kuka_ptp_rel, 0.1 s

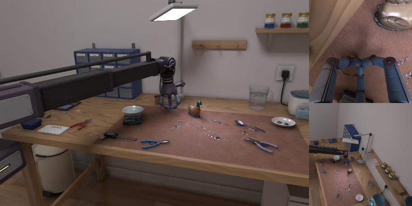R joints -68 254 258 0 -83 144, 416 911 30, 5 11 -99, 25 -96 -10, 1, tips 0 -8 133, 10 5 133, -7 4 133. Torso joints 554. Camera 717 -258 491, -30 89 -33, 95 31 -3

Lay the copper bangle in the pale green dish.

PTP_REL {A1 -0.03, A2 -5.4, A3 -5.4, A4 0.04, A5 2.29, A6 -3.43}
GRIP(0.6)
